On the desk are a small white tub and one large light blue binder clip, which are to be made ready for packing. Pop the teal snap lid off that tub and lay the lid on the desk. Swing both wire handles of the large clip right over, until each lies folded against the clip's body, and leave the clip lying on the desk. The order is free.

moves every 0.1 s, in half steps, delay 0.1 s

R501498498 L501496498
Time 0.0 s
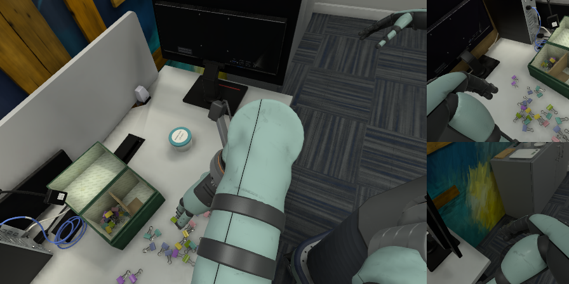C556 R589602386418556487506531595081t513490603i518589604m503590605e697579370 L483603287491595530574487565081t513510603i518411604m503411605e492570217

Rt500499500i500502500
R503496499t500493497i500508496m500505498
Rt499487493i500515491m500512493
Rt500482488i500518488m500515490
Rt499485489i500517488m500514490 L503498499
Rt499490492i500510491m500512491
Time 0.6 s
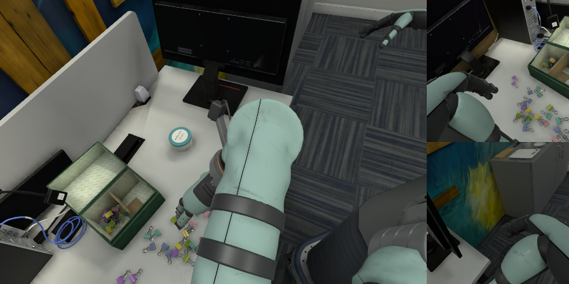C556 R589602386418556487506531595081t512475595i518603597m503601598e697579370 L483603286490595530574487566081t513510603i518411604m503411605e492570217

Rm500507494
Rt500498498
Rt502500499i500499501m500499501
R496500495501498498500t501506504i500491506m500493506 L504504505503490495500
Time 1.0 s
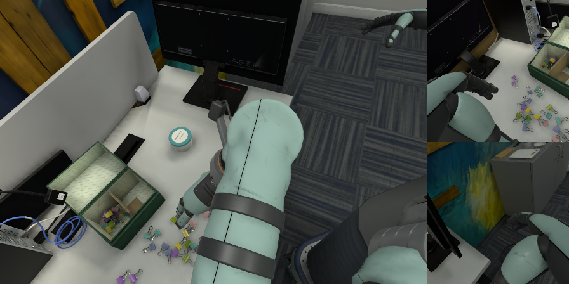C556 R589602386418556487506531595081t511469590i518610590m503610591e697579370 L483603287490595530574487566081t513510603i518411604m503411605e492570217

R488504493504494498500t501511508i500486510m500488509 L503516518507472484500
R477506491504488498500t500511509i500486510m500488509 L501528533509452473500
R469510489505484496500t500508506i500488508m500488508 L501534545511434467500
R466512487506482494500t500505503i500494503m500495503 L501534549512422468500
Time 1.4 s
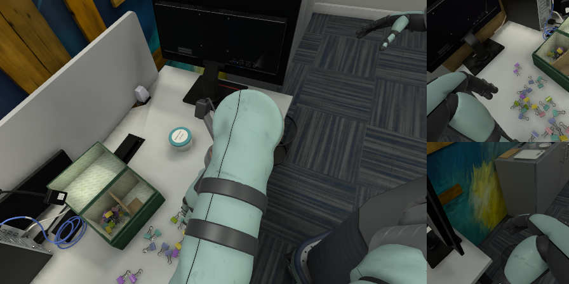C556 R586603385421558483501529596081t513479597i518597600m503599600e693580372 L484609292496594534551473582081t513510603i518411604m503411605e487572228

R467512485507482492500t500504502i500495502m500494503 L500526551511418474500
R468510483507482492500t500505503 L499520548512416477500
R470512484506482494500i500498501m500498501 L501516545515416479500
R468512483506482494500t500506501i500491503m500495501 L504516544518416478500
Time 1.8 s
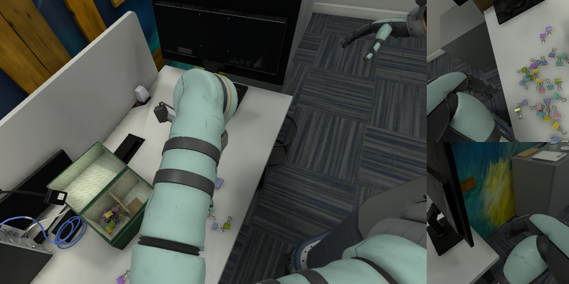C556 R578607382427564475489524596081t513484601i518591603m503592604e686581375 L483615304492592538487461591081t513510603i518411604m503411605e483572238

R468512483506484494500t500501500i500500501m500499500 L507518544521418477500
R468514483506484494500t500502501 L505518543521418473500
R469514486508484495500 L506518541520420470500
R469514486508484495500m500501500 L506520536519420467500e500514488
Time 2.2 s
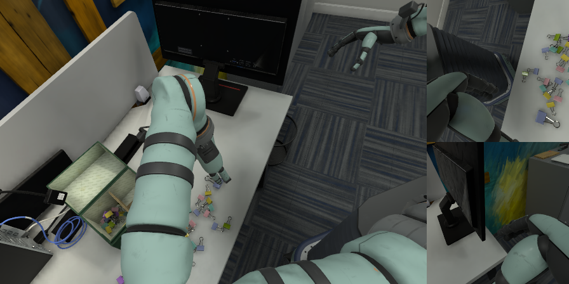C556 R570611378434568469477521595081t512487602i518590604m503591604e678582377 L483620315484589543429459558081t513510603i518411604m503411605e482574239

R470514484506484494500 L506520534520422463500
R470514484506484494500 L505520531519424460500
R467512485508484495500 L502520527516424458500
R466514487508484495500 L499522525513426454500
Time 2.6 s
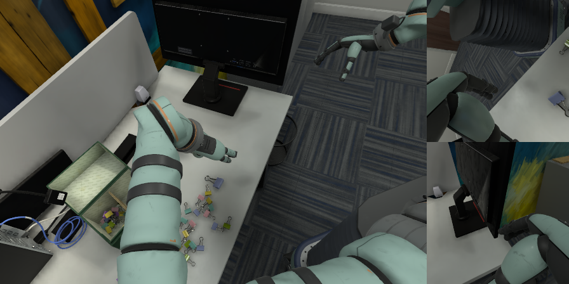C556 R563615375441573465466517593081t512488603i518591604m503591604e670583378 L484625323483588544402481501081t513510603i518411604m503411605e483580235

R467516489508484495500 L497522524514428453500
R467516492508486495500 L495524520514430450500
R467516492509486493500 L493526519515430448500
R467516492509486493500 L491526518516432446500
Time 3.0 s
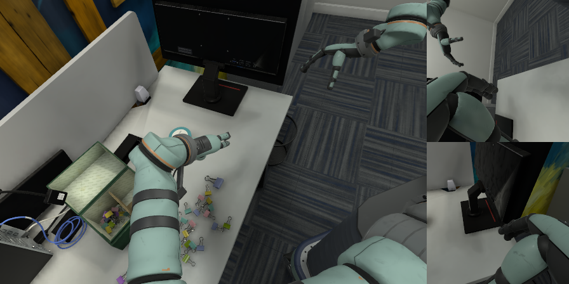C556 R555619373449578463456514589081t512488603i518591604m503591604e661583379 L483631328492589544417519448081t513510603i518411604m503411605e484590228

R468516495508486495500 L490526517517434445500
R467516497509486496500 L490526517518436443500
R468516499509486496500 L489524519520438442500
R468516499509486496500 L485520521523440442500
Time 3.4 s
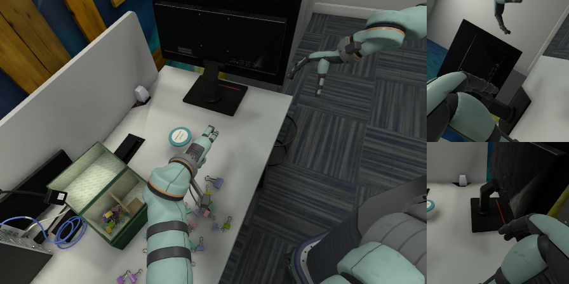C556 R547624372457582463447510584081t512488603i518591604m503591604e652584378 L480637333506584554467553422081t513510603i518411604m503410605e487603222

R468516499510486494500 L484516523526440441500
R467518501510486494500 L479512523528438442500
R467518501509488496500 L473508521529438443500
R467518501509488496500 L466506517529440443500
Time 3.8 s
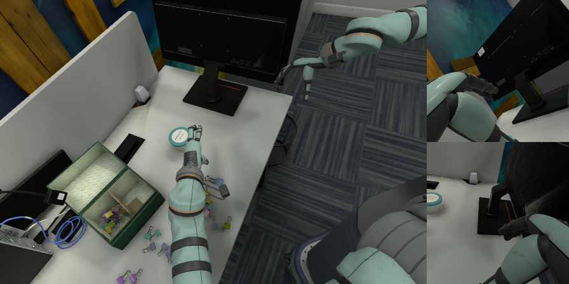C556 R539629373465586464438507578081t512488603i518591604m503591604e643585376 L475641340512567573531568433081t513510603i518411604m503410605e492619222

R468518499511488497500 L464506513527440444500
R468518499512488496500 L462508510525438443500
R470518499512488496500 L460514501523438442500
R469518498511486497500 L463522496520438440500e539576540
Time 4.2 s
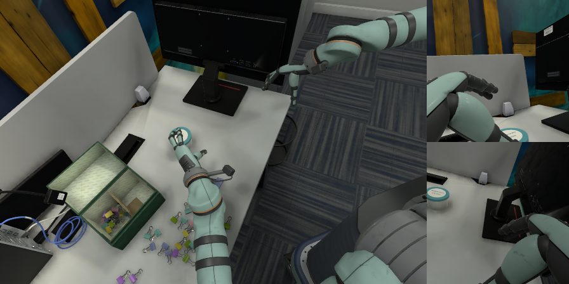C556 R532633373471590468431504572081t512488603i518591604m503591604e634587373 L466643344500547588582550472081t513510603i518411604m503410605e499636227

R467518497511486497500 L472532493516440438500e541570548
R473516495509490496500 L482534491510450443500
R480512495509492496500 L489530491506462455500
R489506496 L495518492503474472500
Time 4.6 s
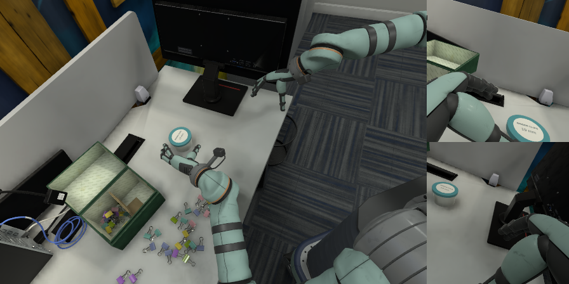C556 R525638373477593472425501566081t512488603i518591604m503591604e628588370 L459650343486541590599513510081t513510603i518411604m503410605e506646234

R498500499502498501500 L500506496
L502498497501498498500
L502494497500500500500
hold
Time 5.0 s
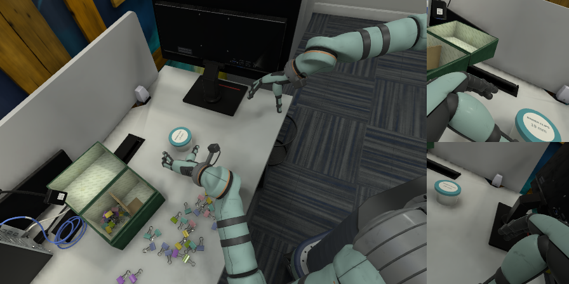C556 R524639373478594474423500564081t512488603i518591604m503591604e626589369 L458653342481542589598500521081t513510603i518411604m503410605e509651238

hold
hold
R504496498
R505494496 L501492498
L502490497
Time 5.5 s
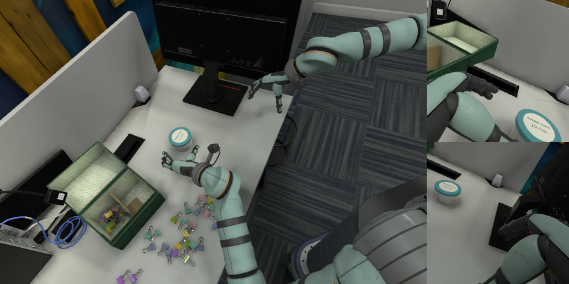C556 R524639372478594474423500564081t512488603i518591604m503591604e626589369 L458653342481542589598500521081t513510603i518411604m503410605e509650238

hold
R503496499
hold
L502498501t500499500i500501500m500502500
L501508505t500497501i500502501m500501500
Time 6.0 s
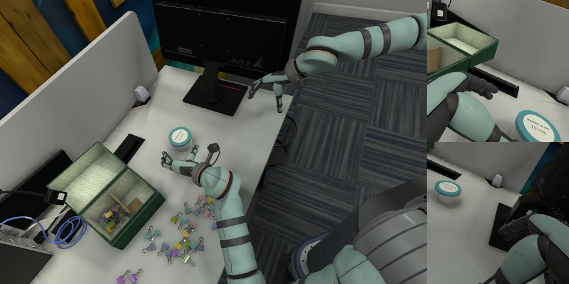C556 R524639372478594474423500564081t512488603i518591604m503591604e626588369 L458652342481542589598500521081t513510603i518411604m503410605e509650238

L499522513t500488503i500508502m500505501
L497538524t500498501i500502501m500502500e502512527
L498550531e506514534
L496546535t500504499e507516539
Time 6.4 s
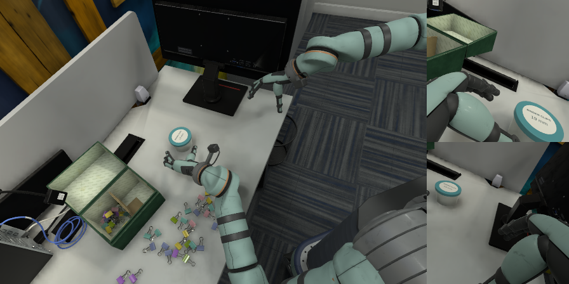C556 R524639372478594474423500564081t512488603i518591604m503591604e626589369 L457661347481542589598500521078t513505605i518415606m503414605e510653243

L496536535e503512541
R504496498 L496524535e500508542
L493510535t500498500m500502500e495504544
L495504536t500495500i500503500m500505500e493502543
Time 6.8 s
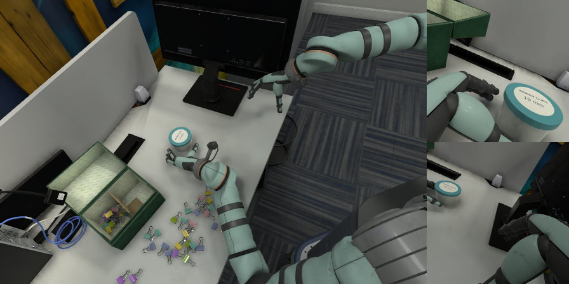C556 R524638372478594474423500564081t512488603i518591604m503591604e626588369 L456667354481542589598500521081t513507604i518414605m503414605e511655249

L495502536t500495500e493500543
L496498523t500495500i500503500m500505500
Lt500495500i500504500m500505500
Lt500495500i500504500m500505500
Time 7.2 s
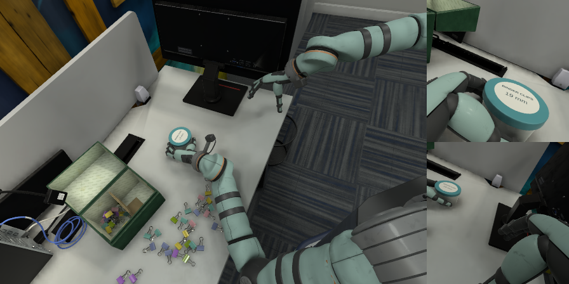C556 R524639373478594474423500564081t512488603i518591604m503591604e626588369 L454669361481542589598500521069t513501605i518418606m504420605e510655257

Lt500495500i500504500m500505500
L503496499t500495500i500504500m500505500
Lt500497500i500501500m500501500
Lt500484500i500508501m500504500
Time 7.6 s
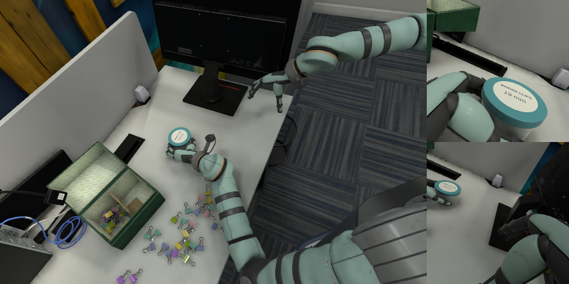C556 R524639372478594474423500564081t512488603i518591604m503591604e626588369 L454669361481542589598500521063t513498604i518422605m504423605e510655257

Lt501473498i500515501m500508500
Lt502468496i499520500m500511499
hold
L501494498t502469495i499520499m500512498
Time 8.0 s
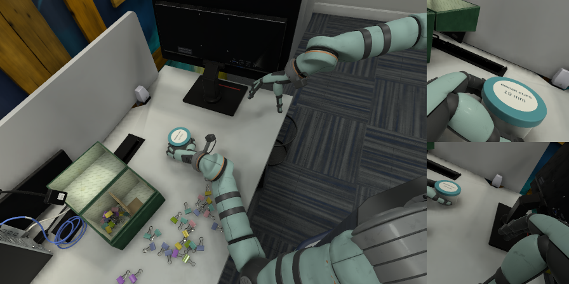C556 R524639372478594474423500564081t512488603i518591604m503591604e626588369 L454669361481542589598500521059t513495605i518423606m503424605e510655257

L503484499
L503470499i500520499
L513458498500502500500
L529454499500508500500
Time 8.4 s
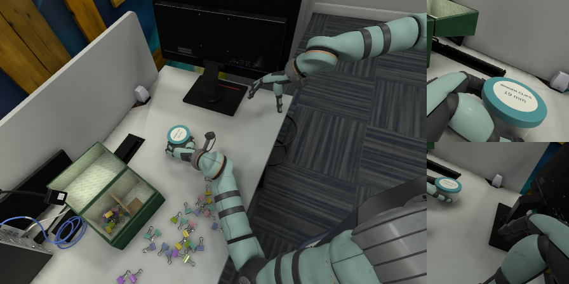C556 R524639372478594474423500564081t512488603i518591604m503591604e626588369 L455665361481542589598500521058t513495605i518424606m503424605e509655257

L551466500500518500500e489490479
L573480502502526501500e491490469
L588490501502530501500e494492466
R503498499 L594492502500532500500e494490471
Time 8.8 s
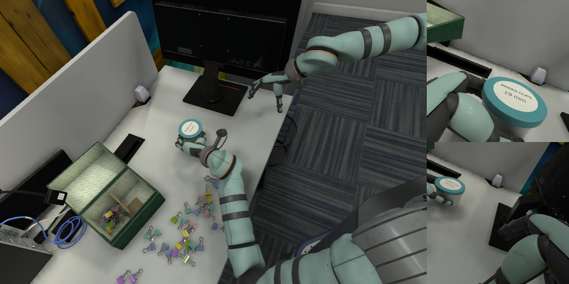C556 R524639372478594474423500564081t512488603i518591604m503591604e626588369 L470659361497542591600500503058t513495605i518424606m503425605e508653250

L594492502500532500500e492490474
L594494502500532500500e492488479
L594494502501532498500e489488484
L594492502501534498500
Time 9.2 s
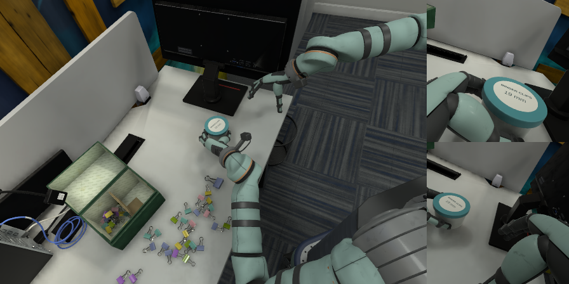C556 R524639373478594474423500564081t512488603i518591604m503591604e626589369 L489658362515542589599500483058t513495605i518424606m503425605e507651246

R504498498 L594492502500534500500
L591494503500532500500
L580494503500528500500e485488505
L562494502500522500500e483486506
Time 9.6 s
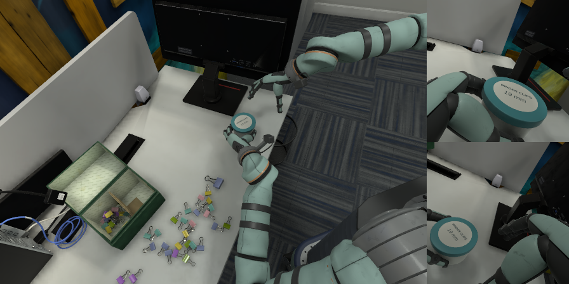C556 R524639373478594474423500564081t512488603i518591604m503591604e626589369 L511657363538542582591500458058t513495605i518424606m503425605e505649244

L538496499500514500500
hold
hold
hold
